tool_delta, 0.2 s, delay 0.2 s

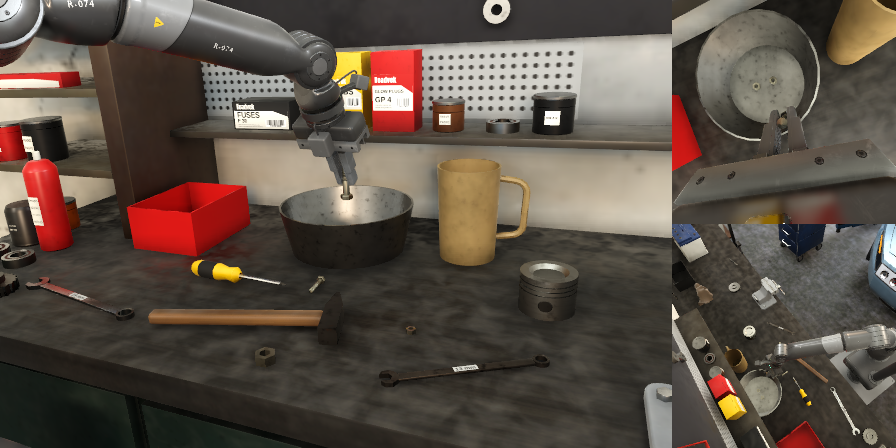R 4 239 931, 22 89 39, 87 0 -50, 11. Camera 1279, -2 33 94, 100 5 0

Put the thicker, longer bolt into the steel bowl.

R508456581505502491489
